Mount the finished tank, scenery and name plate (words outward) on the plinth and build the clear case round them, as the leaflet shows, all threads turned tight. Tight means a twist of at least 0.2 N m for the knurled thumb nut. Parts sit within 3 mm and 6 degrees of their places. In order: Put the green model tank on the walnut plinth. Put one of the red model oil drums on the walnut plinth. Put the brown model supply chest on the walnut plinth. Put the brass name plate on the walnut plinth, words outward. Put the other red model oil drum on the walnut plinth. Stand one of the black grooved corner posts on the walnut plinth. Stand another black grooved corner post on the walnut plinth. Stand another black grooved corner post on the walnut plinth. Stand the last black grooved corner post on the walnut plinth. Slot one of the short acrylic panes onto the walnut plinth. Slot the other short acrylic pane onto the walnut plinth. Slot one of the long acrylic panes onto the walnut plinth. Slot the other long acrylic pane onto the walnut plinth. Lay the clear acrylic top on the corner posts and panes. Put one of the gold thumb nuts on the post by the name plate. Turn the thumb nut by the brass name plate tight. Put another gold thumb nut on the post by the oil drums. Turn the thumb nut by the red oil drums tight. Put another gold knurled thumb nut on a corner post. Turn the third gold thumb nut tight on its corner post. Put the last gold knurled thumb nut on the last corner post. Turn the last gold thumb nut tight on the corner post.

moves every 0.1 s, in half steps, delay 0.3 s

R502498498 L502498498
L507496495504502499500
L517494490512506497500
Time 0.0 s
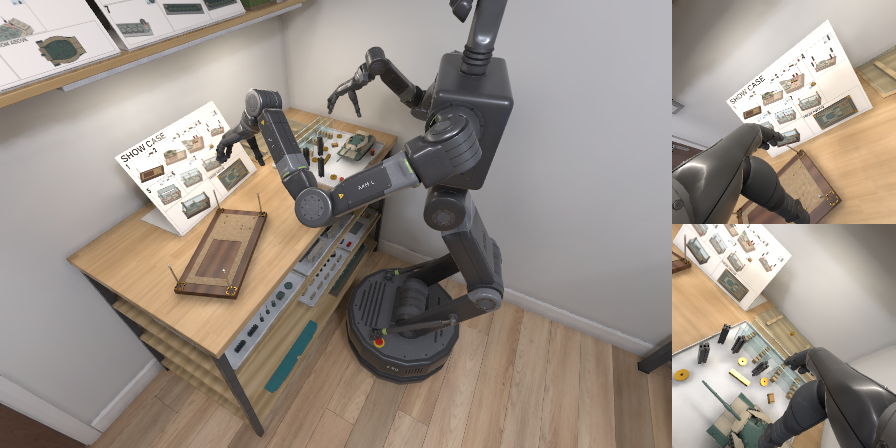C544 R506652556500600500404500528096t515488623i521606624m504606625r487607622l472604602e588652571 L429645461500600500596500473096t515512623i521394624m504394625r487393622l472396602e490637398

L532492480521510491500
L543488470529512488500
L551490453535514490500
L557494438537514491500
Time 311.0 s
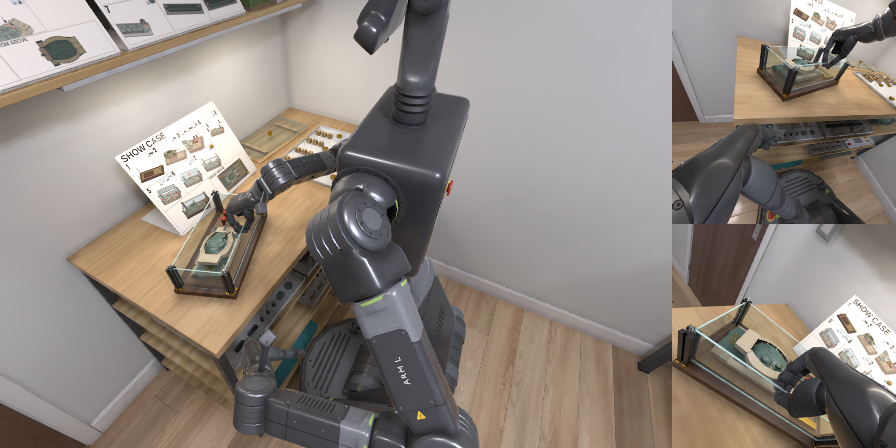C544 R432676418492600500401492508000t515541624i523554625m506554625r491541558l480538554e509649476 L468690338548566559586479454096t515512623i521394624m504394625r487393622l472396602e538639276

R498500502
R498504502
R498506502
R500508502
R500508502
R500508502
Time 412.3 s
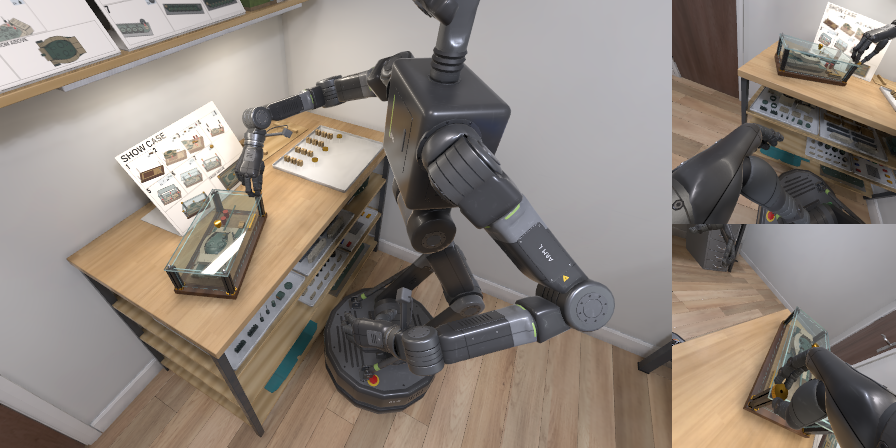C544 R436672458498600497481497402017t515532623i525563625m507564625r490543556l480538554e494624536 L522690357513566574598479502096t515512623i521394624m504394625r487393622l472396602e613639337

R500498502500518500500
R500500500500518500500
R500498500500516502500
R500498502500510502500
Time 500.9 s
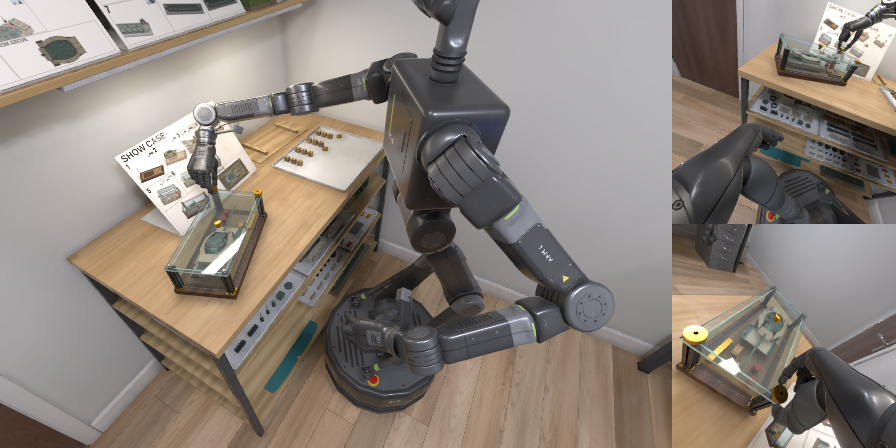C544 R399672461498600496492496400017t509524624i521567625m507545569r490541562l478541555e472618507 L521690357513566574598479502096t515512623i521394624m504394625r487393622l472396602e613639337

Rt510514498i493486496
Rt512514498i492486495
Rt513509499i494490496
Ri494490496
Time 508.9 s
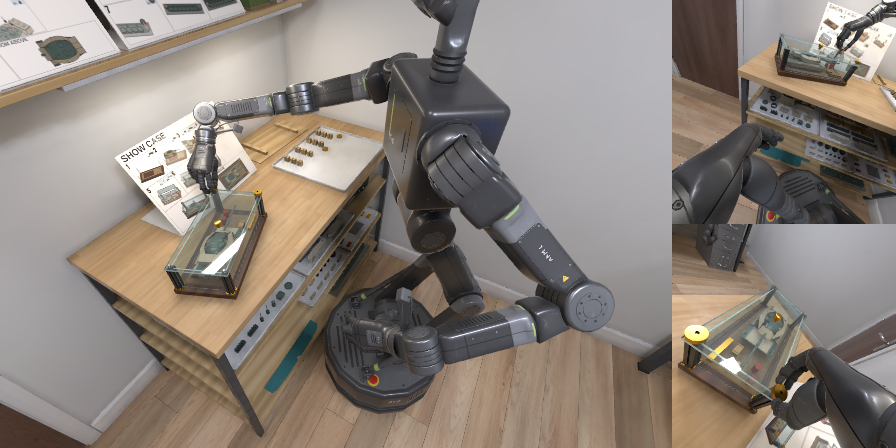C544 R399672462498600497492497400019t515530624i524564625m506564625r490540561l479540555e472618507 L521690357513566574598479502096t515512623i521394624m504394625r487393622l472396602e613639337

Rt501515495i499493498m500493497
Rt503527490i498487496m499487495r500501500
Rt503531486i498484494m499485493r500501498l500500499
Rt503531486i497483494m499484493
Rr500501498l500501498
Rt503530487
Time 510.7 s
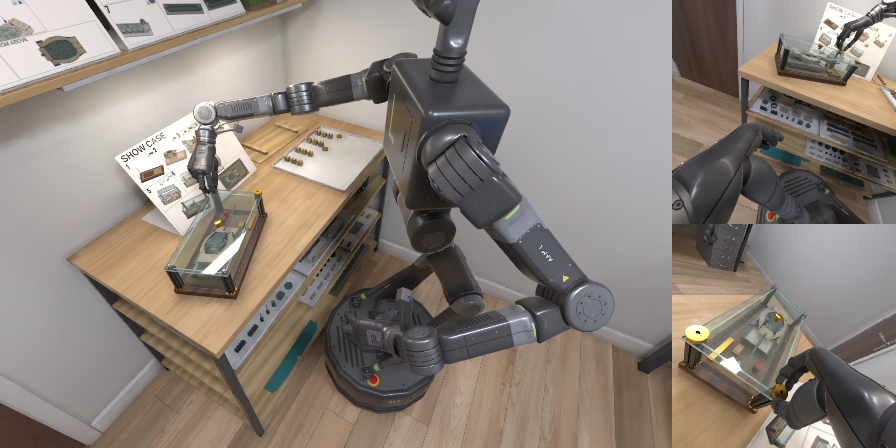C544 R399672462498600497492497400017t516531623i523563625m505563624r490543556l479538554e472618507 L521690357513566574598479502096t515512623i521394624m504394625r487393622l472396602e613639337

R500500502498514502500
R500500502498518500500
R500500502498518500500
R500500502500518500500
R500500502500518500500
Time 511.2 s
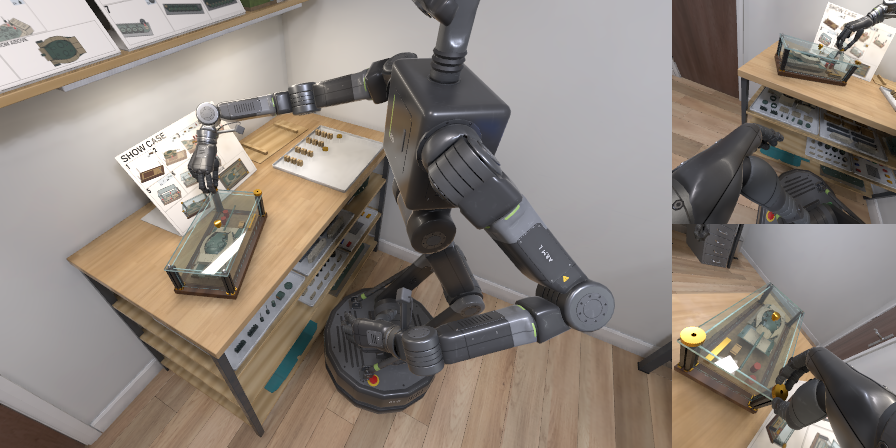C544 R399672462497600497486496401017t515532623i523563625m505564625r490543556l479538554e473619509 L522690357513566574598479502096t515512623i521394624m504394625r487393622l472396602e613639337

R500500502500518500500
R500500502498518500500
R500500502498518500500
R500500502500516500500
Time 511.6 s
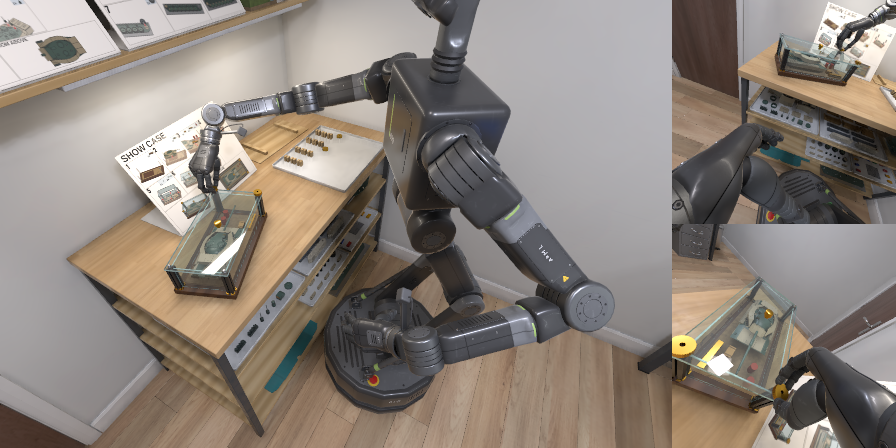C544 R400672462497600497474496403017t513532623i523563625m505564625r490543556l479538554e475620513 L521690357513566574598479502096t515512623i521394624m504394625r487393622l472396602e613639337

R500498502500510500500
hold
hold
R499500504500510500500
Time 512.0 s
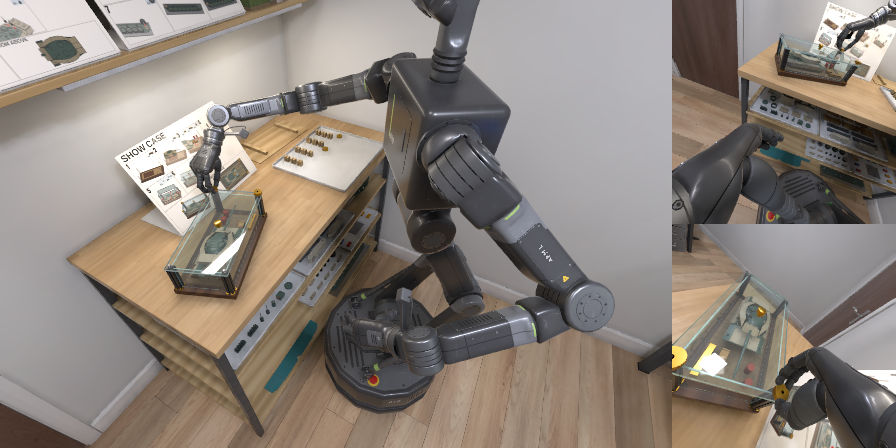C544 R400672462496600497464496407016t511532623i523563625m505565625r490543556l479538554e478621517 L521690357513566574598479502096t515512623i521394624m504394625r487393622l472396602e613639337

R499500504500516500500
R501500504500520500500
R501498504498520500500
R501500504498520500500
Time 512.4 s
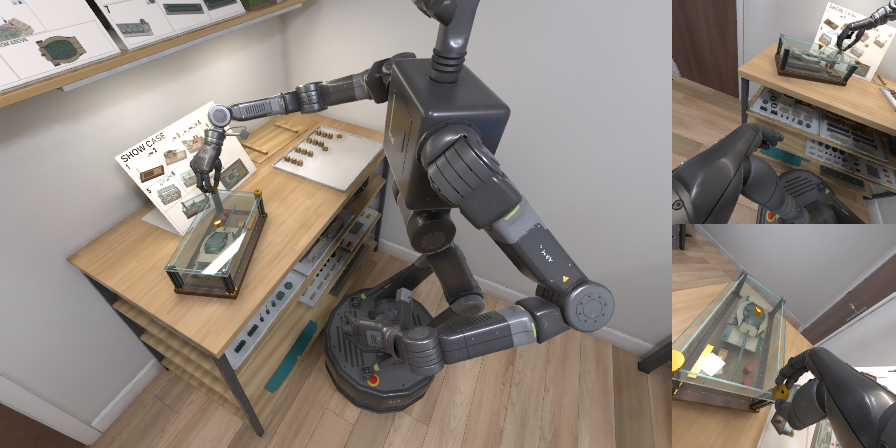C544 R400672462496600497459495409016t510532623i524563625m505565625r490543556l479538554e479622518 L521690357513566574598479502096t515512623i521394624m504394625r487393622l472396602e613639337

R501500504500520500500e508494517
R501498504500514500500
hold
hold
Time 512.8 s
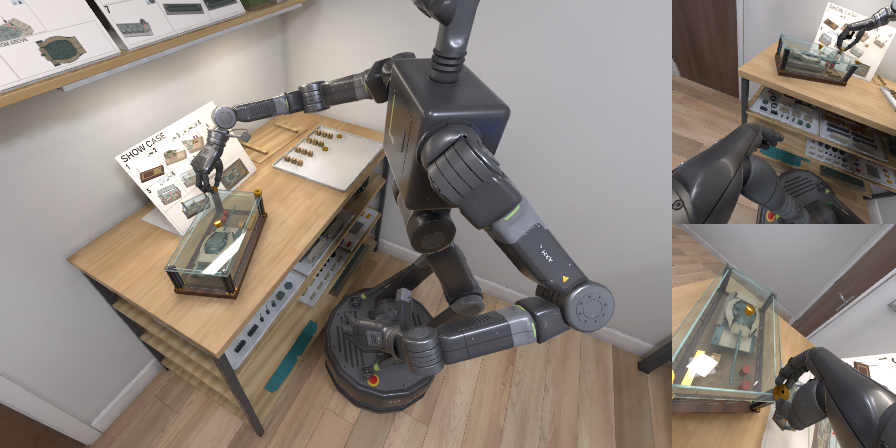C544 R400672461495600496447494415016t509533623i524562625m505566625r490543556l479538554e481622521 L521690357513566574598479502096t515512623i521394624m504394625r487393622l472396602e613639337

R499498506500506500500
R501498506500512500500
R501498506500516500500
R501498506500516500500
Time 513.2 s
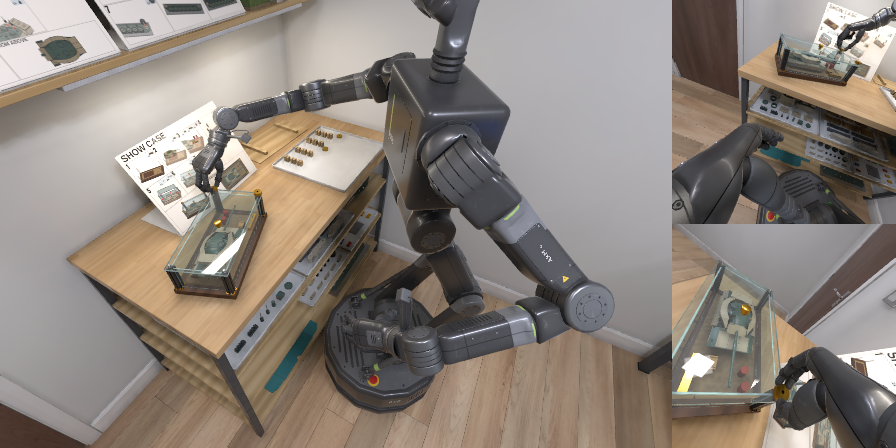C544 R400672461495600496445494417016t509533623i524562625m505566625r490543556l479538554e481621522 L521690357513566574598479502096t515512623i521394624m504394625r487393622l472396602e613639337

R501498506500516500500
R501498506500514502500
R501498506500510502500
R501498506500506500500
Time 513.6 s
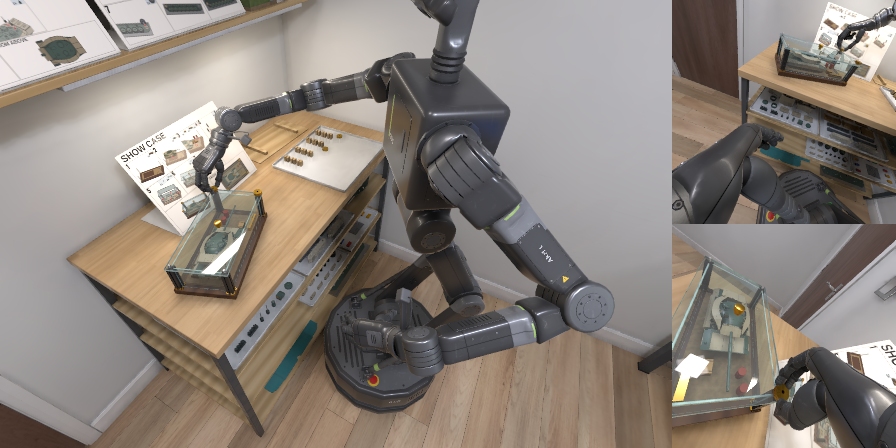C544 R400672461495600496438494422016t509533622i524562625m505566625r490543556l479538554e482622523 L521690357513566574598479502096t515512623i521394624m504394625r487393622l472396602e613639337

hold
hold
R501498506500506500500
R501498506500512500500
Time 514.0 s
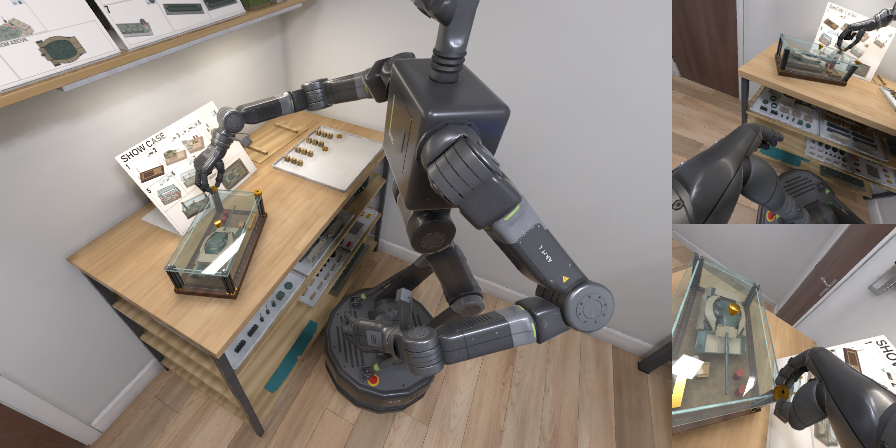C544 R400672461494600496434493426016t508533622i524562625m505566625r490543556l479538554e483622524 L521690357513566574598479502096t515512623i521394624m504394625r487393622l472396602e613639337

R501498506500516500500
R501498504500516500500
hold
hold
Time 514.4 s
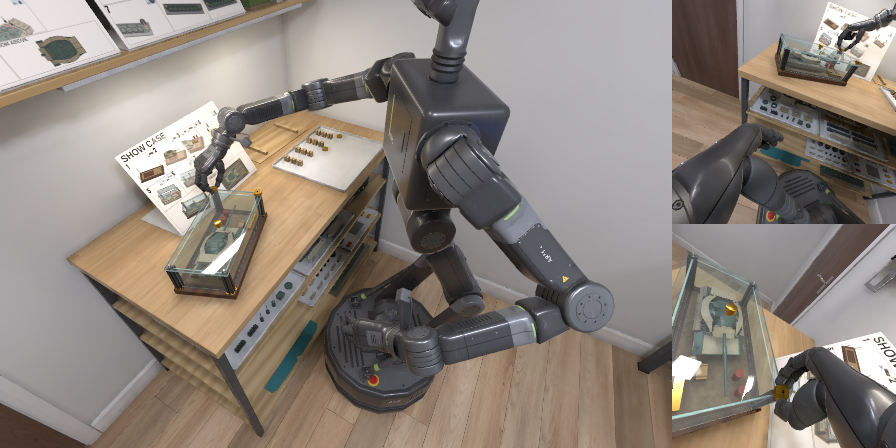C544 R400672461494600496430493429016t508534622i524562625m505566625r490543556l479538554e483622525 L521690357513566574598479502096t515512623i521394624m504394625r487393622l472396602e613639337

hold
R501498506500508500500
R501498506500514500500
R501498504502516500500
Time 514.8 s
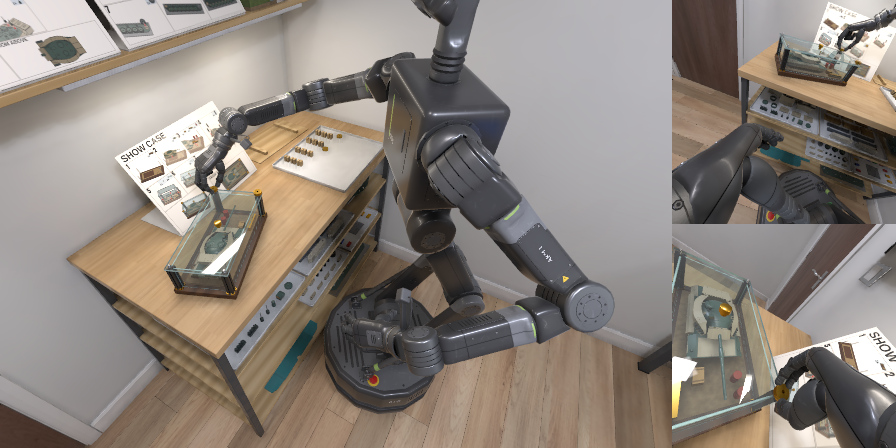C544 R400672461493600496427493432015t507534622i524562625m505566625r490543556l479538554e483622525 L521690357513566574598479502096t515512623i521394624m504394625r487393622l472396602e613639337

R501498504502516500500
hold
hold
hold
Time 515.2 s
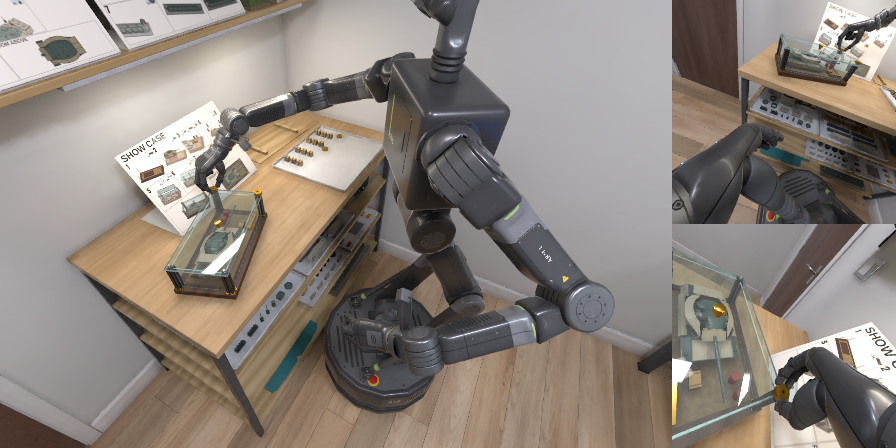C544 R400672461493600497421493439015t507534622i524562625m505566625r490543556l479538554e484622525 L521690357513566574598479502096t515512623i521394624m504394625r487393622l472396602e613639337

R501498506500508500500
R501498506500514500500
R501498506500516500500
R501498506500516500500
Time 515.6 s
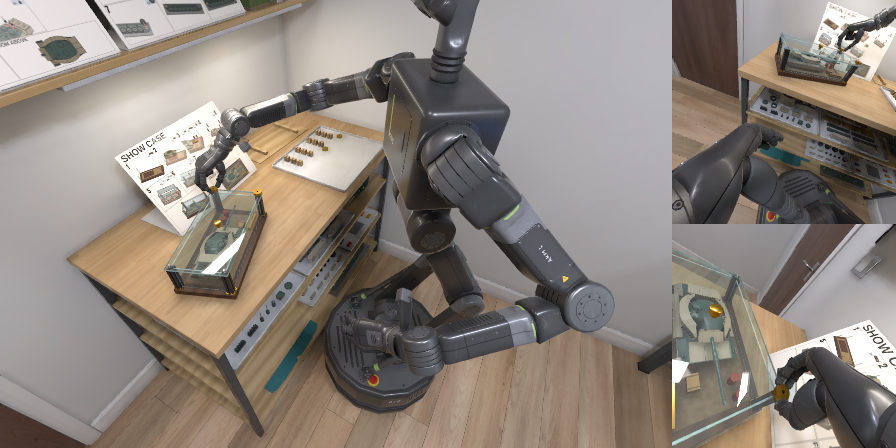C544 R400672461493600497420492440015t507534622i524562625m505566625r490543556l479538554e484622525 L521690357513566574598479502096t515512623i521394624m504394625r487393622l472396602e613639337

hold
hold
Rl500499500
hold
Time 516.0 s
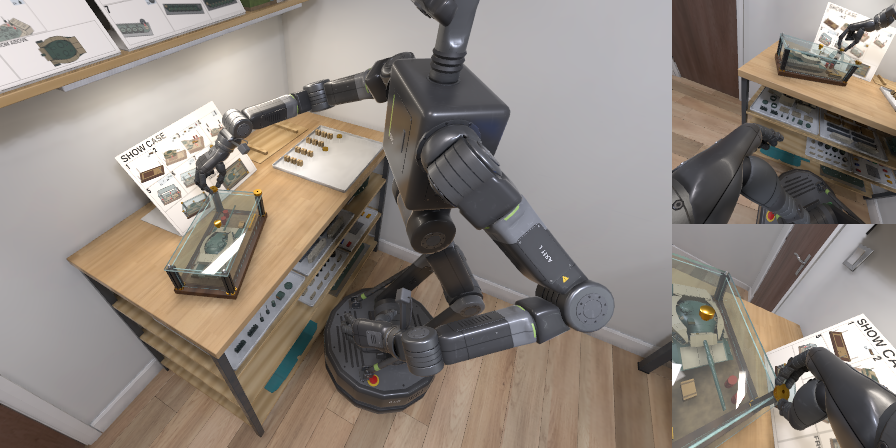C544 R400672461492600497415492448015t506534622i524562625m505566626r490543556l479538554e484623526 L521690357513566574598479502096t515512623i521394624m504394625r487393622l472396602e613639337

hold
R501498506502508498500
R501498504502514498500
R501498504502516500500i497487495
R501498504500516500500
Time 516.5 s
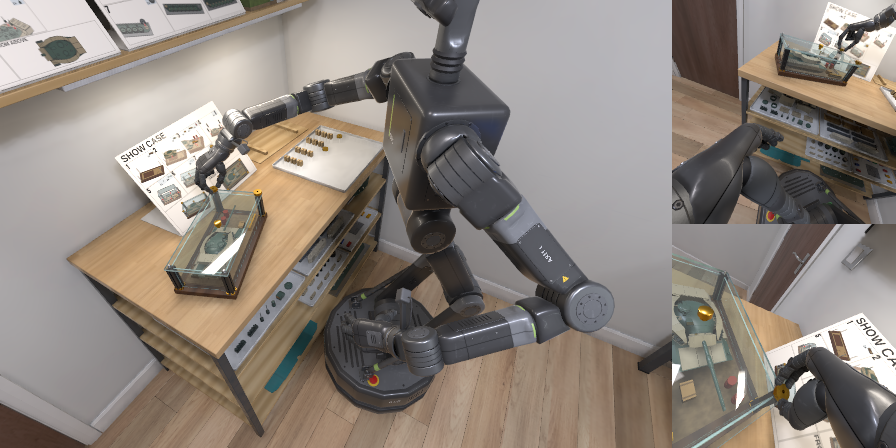C544 R400672461492600497415492448015t506534622i524562625m505566626r489543556l479537554e484623526 L521690357513566574598479502096t515512623i521394624m504394625r487393622l472396602e613639337

Re498496500
hold
hold
hold
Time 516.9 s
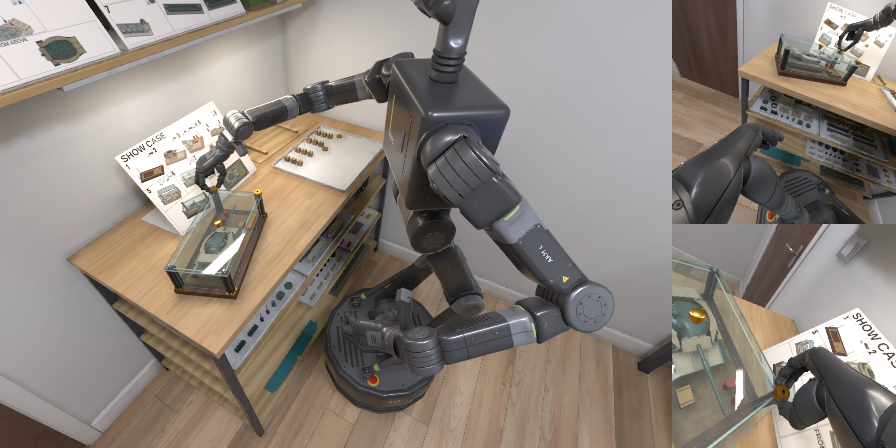C544 R400672461492600498411492456015t507534622i524561625m505567626r489543556l479537554e484624525 L521690357513566574598479502096t515512623i521394624m504394625r487393622l472396602e613639337

R499498506502508500500
R499498506502514500500
R499498506500516500500
R499498506500516500500
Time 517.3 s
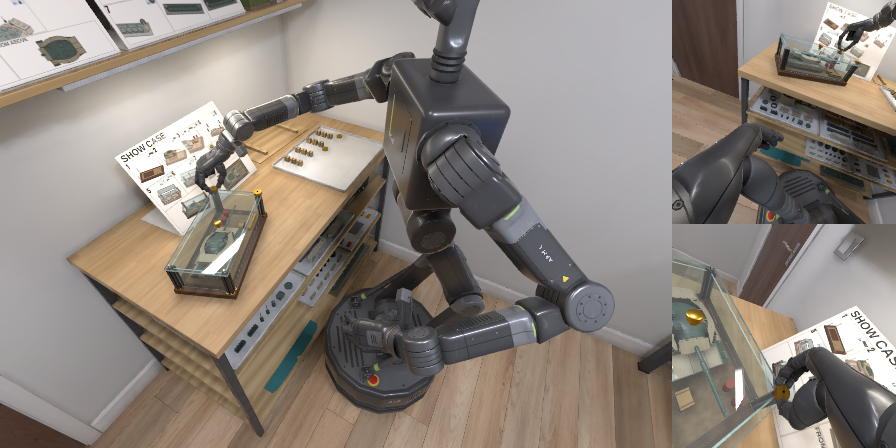C544 R400672461492600498410492457015t507534622i524561624m505567626r489543556l479537554e484623525 L521690357513566574598479502096t515512623i521394624m504394625r487393622l472396602e613639337

hold
hold
hold
R499498506500508500500
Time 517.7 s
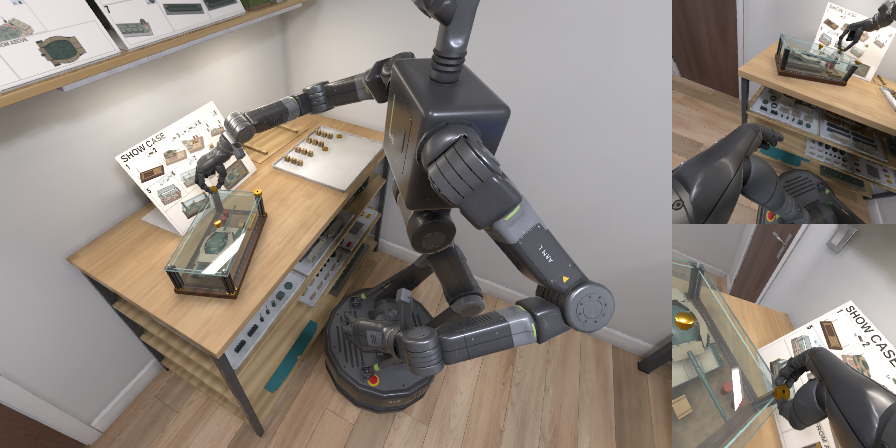C544 R400672460492600499406492466015t507534622i524561624m505568626r489543556l479537554e484624524 L521690357513566574598479502096t515512623i521394624m504394625r487393622l472396602e613639337

R499498506500514500500
R499498506502516500500
R499498506502516500500
hold
hold
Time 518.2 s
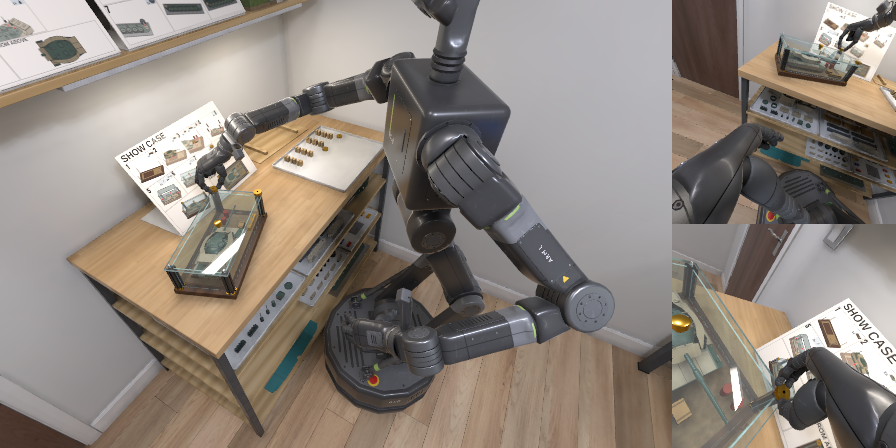C544 R400672460492600499405492469015t507534622i524561624m505568626r489543556l479537554e484625524 L521690357513566574598479502096t515512623i521394624m504394625r487393622l472396602e613639337

R499498508500504498500
hold
hold
Rt505514495i499494498m500489496
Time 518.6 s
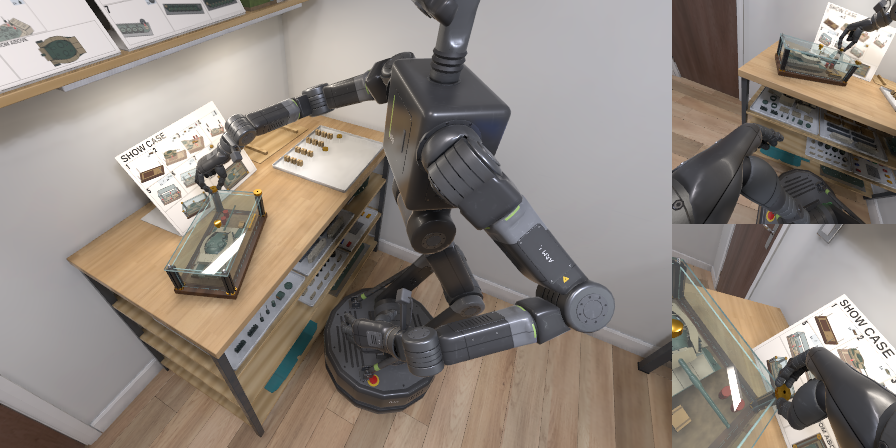C544 R400672460492600500403492475015t509534622i524560624m505568626r489543556l479537554e483626523 L521690356513566574598479502096t515512623i521394624m504394625r487393622l472396602e613639337

Rt497500500i500501500m500499500
Rt496498500m500501500
Rt497498500i500502500m500501500
Rt498498500i500502500m500501500
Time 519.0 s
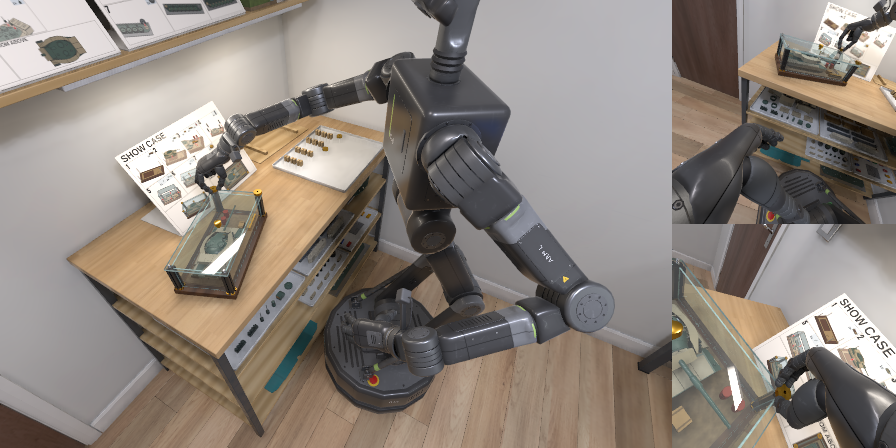C544 R401672460493600500403493476014t513535622i523560624m505569626r489543556l479537554e483626522 L521690356513566574598479502096t515512623i521394624m504394625r487393622l472396602e613639337

Rt499497500i499502500m500502500
Rt502491501i499507500m500506499r500500503l500500501
R499500504t504491501i499508500m501504499r500499504l501500502
Rt504493501i499508500m501500499r500498507l500501504
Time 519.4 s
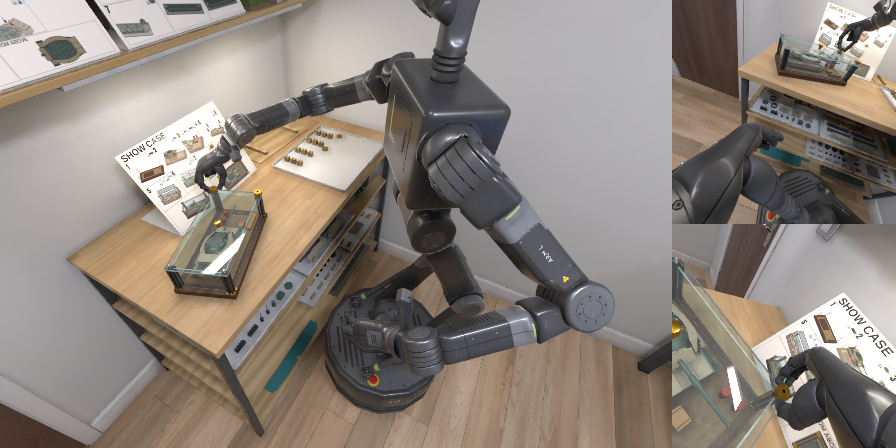C544 R401672460493600500403493476021t510532623i525564625m505571627r489543556l479537554e483625523 L521690357513566574598479502096t515512623i521394624m504394625r487393622l472396602e613639337

Rt503496501i500504501m501497500l501501503
Ri500500501r500501503
Ri500498500r500500502l501501501
Rt501500500r500500502l500501501
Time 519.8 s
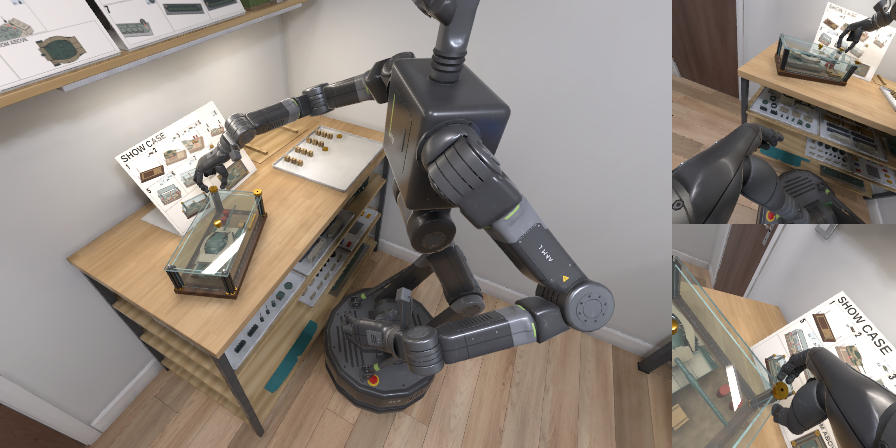C544 R400672461493600500403493477036t513523624i523573625m506575626r490541560l479537556e484625523 L521690357513566574598479502096t515512623i521394624m504394625r487393622l472396602e613639337

hold
R500498500l500500501
R500494500r500499501
R498490500
R498488500
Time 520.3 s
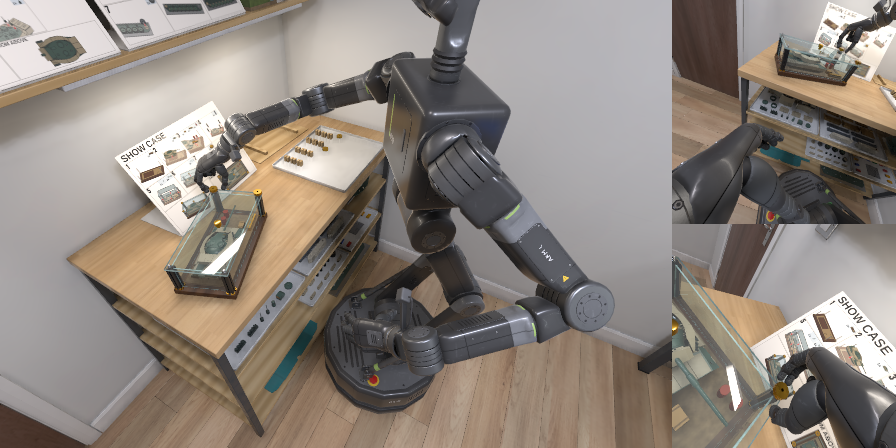C544 R400672461493600500403493477036t515521624i523572625m506573626r490541565l478539559e483625523 L521690357513566574598479502096t515512623i521394624m504394625r487393622l472396602e613639337

hold
R500496500
hold
hold
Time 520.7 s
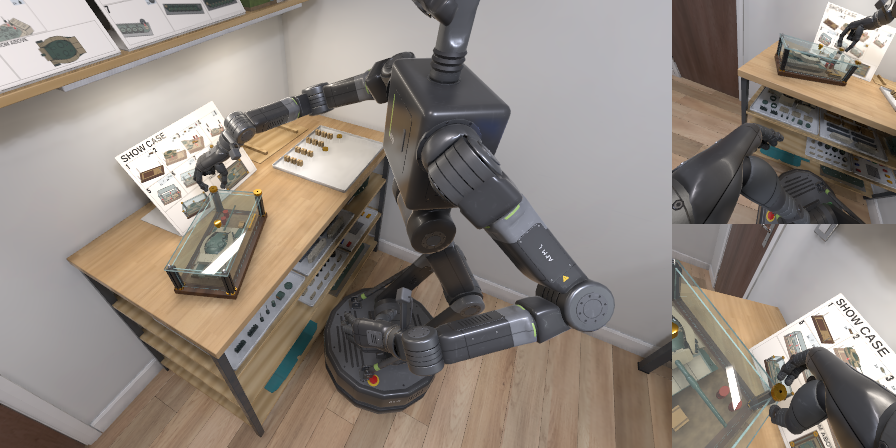C544 R400670461493600500403493477036t515521624i523572625m506573626r490540566l478539559e483625523 L521690357513566574598479502096t515512623i521394624m504394625r487393622l472396602e613639337

hold
R498500502500492500500
R498500502500484500500
R498502502500472500500
R498502500502464498500
R498502502502462498500
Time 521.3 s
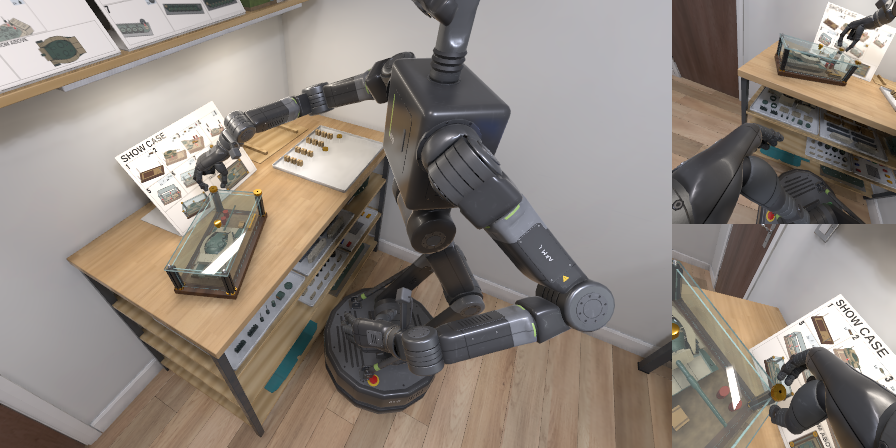C544 R400670461493600500403493475036t515521624i523572625m506573626r490540566l478539559e483625523 L521690357513566574598479502096t515512623i521394624m504394625r487393622l472396602e613639337

R496500501500462498500
R496502501500460498500
R496502501500460500500
R498502500500460500500
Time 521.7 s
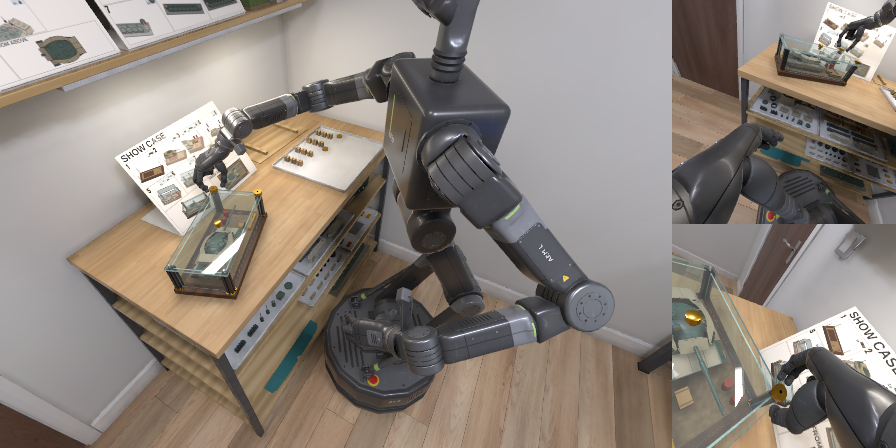C544 R400670461494600500411494454036t515521624i523572625m506573626r490540566l478539559e483623525 L521690357513566574598479502096t515512623i521394624m504394625r487393622l472396602e613639337

R498500500500460498500
R498500500500460498500
R496500501500460500500
R496502502500460500500
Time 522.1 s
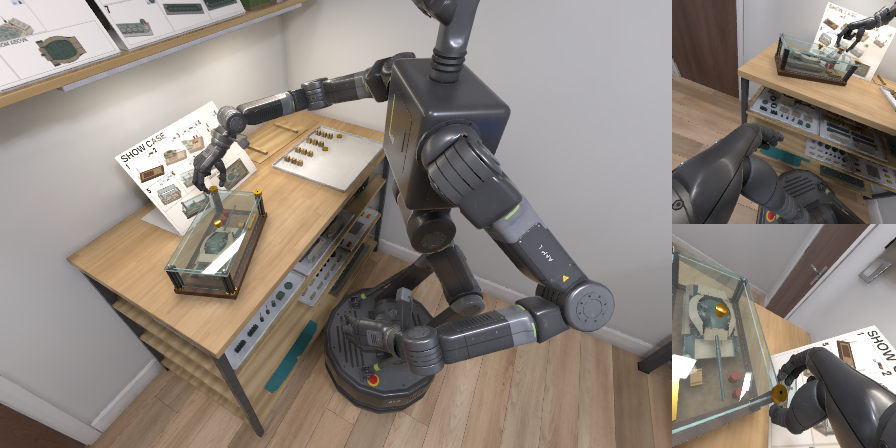C544 R400671461495600498427495432036t515521624i523572625m506573626r490540566l478539559e482621524 L521690357513566574598479502096t515512623i521394624m504394625r487393622l472396602e613639337

R498502500500460498500
R498502500502460498500e476490469
R498502500502460500500
R496500501500460500500
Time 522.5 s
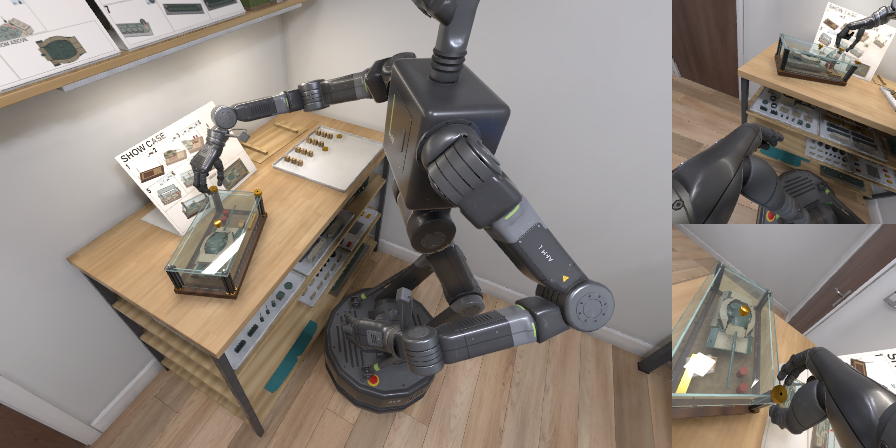C544 R399671461496600497448495415036t515521624i523572625m506573626r490540566l478539559e480621520 L521690357513566574598479502096t515512623i521394624m504394625r487393622l472396602e613639337

R496500501500460498500
R498502500502468498500
R498500500502476500500
R500500502
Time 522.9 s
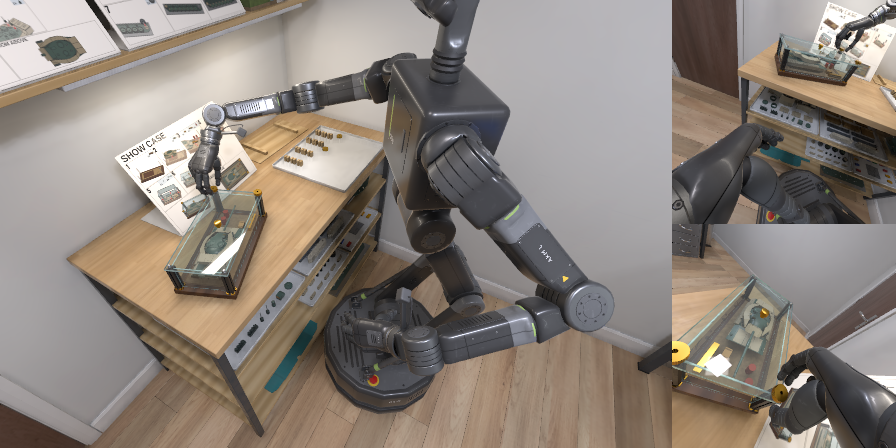C544 R399672461498600496474496404036t515521624i523572625m506573626r490540566l478539559e475620513 L521690357513566574598479502096t515512623i521394624m504394625r487393622l472396602e613639337

R500498500500494500500
hold
hold
hold
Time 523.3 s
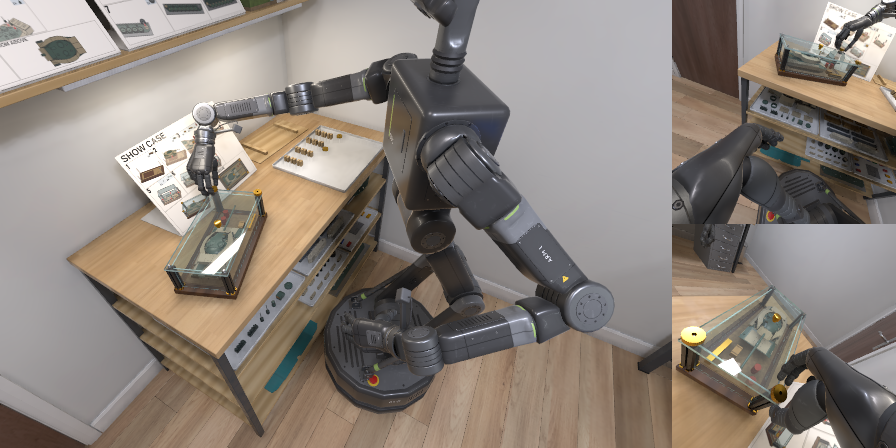C544 R399672461499600496491496400036t515521624i523572625m506573626r490540566l478539559e471618507 L521690357513566574598479502096t515512623i521394624m504394625r487393622l472396602e613639337

R498492502500502502500
R501484504501502504500
R501486504
hold
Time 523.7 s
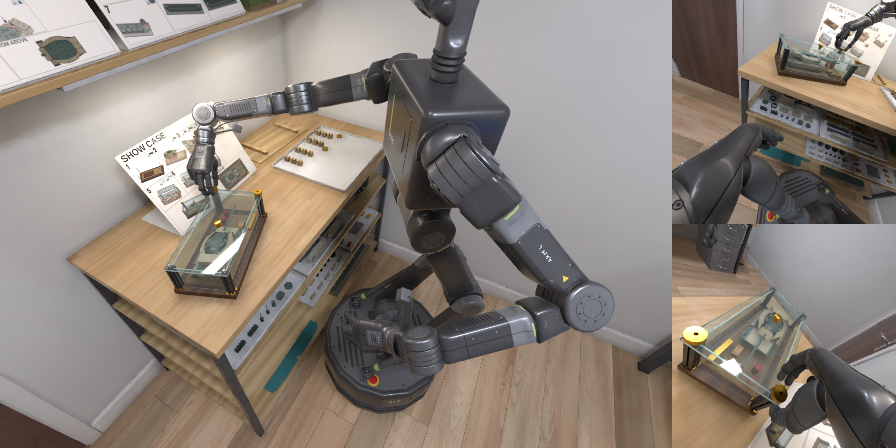C544 R399672461499600497492497400036t515521624i523572625m506573626r490540566l478539559e471617506 L521690357513566574598479502096t515512623i521394624m504394625r487393622l472396602e613639337

hold
hold
R500504500t500502500m500498499
R500510500t501506499i500497500m500496499r500500499l501501499
R500512500t500502500i500499500m500498499r501500500l501500500
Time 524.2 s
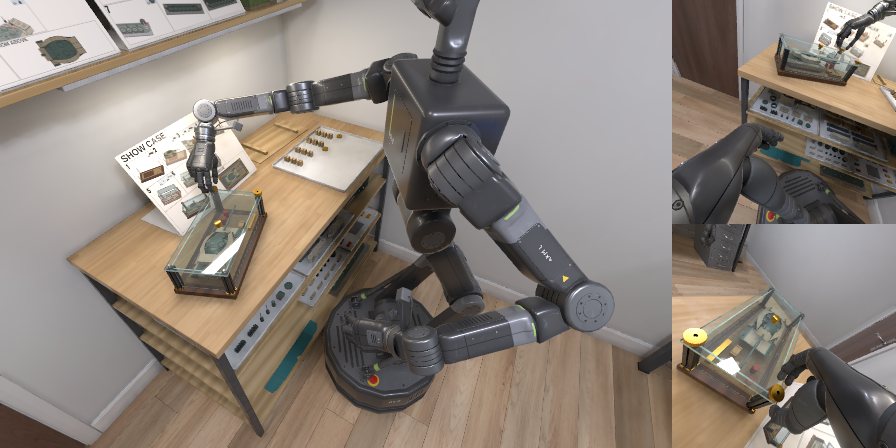C544 R399670462498600497491497400036t515521624i523572625m506573626r490540566l478539559e472617508 L521690357513566574598479502096t515512623i521394624m504394625r487393622l472396602e613639337

Rt500505499i500497499m500497499r500500499l500500499
R498502500t500498500i500501500m500501500r500500501l500500501
hold
Rt500497501m500502501
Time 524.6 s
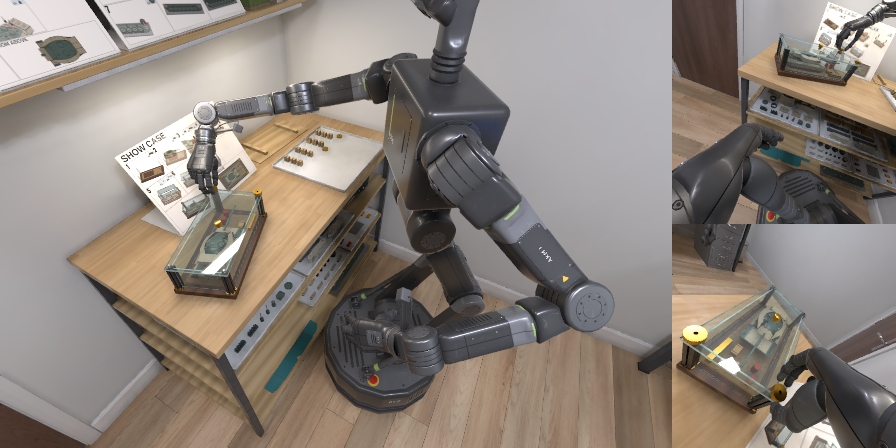C544 R399672461498600497491497400030t515525624i523570625m506570625r490540565l479539559e472618508 L521690357513566574598479502096t515512623i521394624m504394625r487393622l472396602e613639337

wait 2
Rt500505500i500496500m500495500
hold
Ri500496500
Rt500504499i500499500r500500499
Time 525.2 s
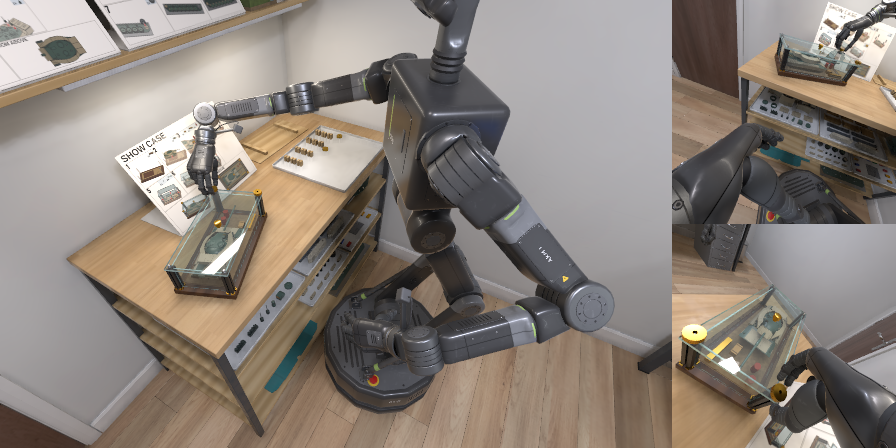C544 R399672461498600497491497400033t515523624i523571625m506571625r490540566l479539560e472618507 L521690357513566574598479502096t515512623i521394624m504394625r487393622l472396602e613639337

Rt501509498i500497499m500496499r500500497l500500498
Rt501513497i500495499m500494498l501500497
R500498500500498500500t501508498i500497499m500497498r500500497
Rm500498499r500500497l501501497
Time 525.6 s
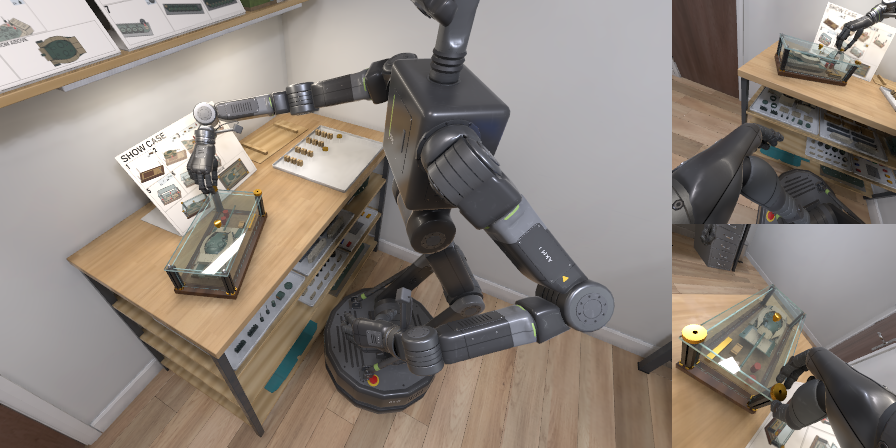C544 R399672462498600497491497400023t515528624i523567625m506566625r490540566l479539560e472618507 L521690357513566574598479502096t515512623i521394624m504394625r487393622l472396602e613639337

Rt500504499i500498500m500499500r500500497
Rt500503499r500500497l500500498
Rr500501498l500500498
Rt500503500i499499500m500499500l500501498
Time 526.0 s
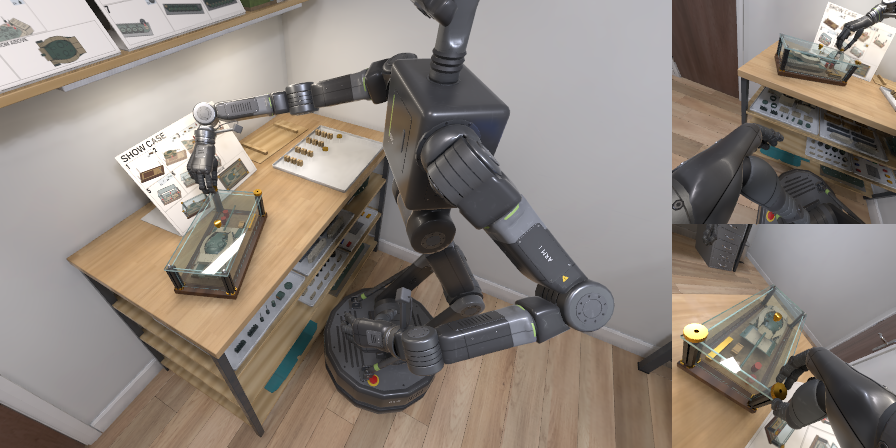C544 R399672462498600497492497400020t515530624i524566625m506565625r490540561l479540555e472618507 L521690357513566574598479502096t515512623i521394624m504394625r487393622l472396602e613639337

R502498498t500502500i499500500l500501500
Rt500501500m500501500r500501501l500500501
Rr500500502l500499502
Ri501501500r500500503l501499502
Rt500501500l501499502
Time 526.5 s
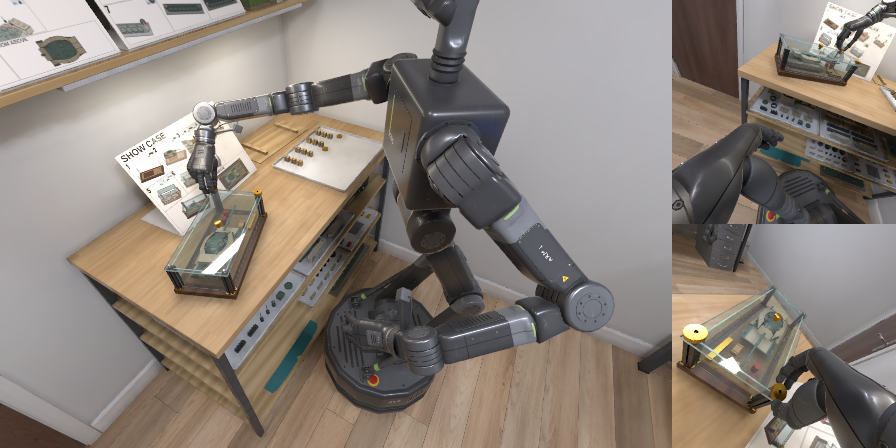C544 R399672461498600497492497400021t515529624i523566625m506565625r490541559l479541554e472618507 L521690357513566574598479502096t515512623i521394624m504394625r487393622l472396602e613639337

Rt501504499i500499499m500499499r500500502l500500502
Rt502515496i499494498m500494498l500500501
Rt503526491i498488497m499488496r500500498l500501499
R500498500t504534486i498485496m499485494l501501498
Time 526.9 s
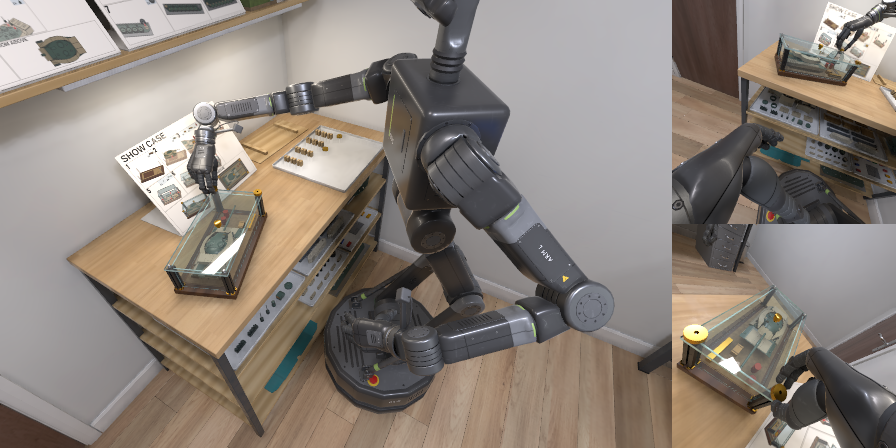C544 R399672461498600497492497400023t515528624i524566625m506565625r490541563l479539557e472618507 L521690357513566574598479502096t515512623i521394624m504394625r487393622l472396602e613639337

Rr500500497l501501498
Rt505533485i498484494m500485493r500500497l500501498
Rl500500498
Rr500501497l500500498
Rl500501498
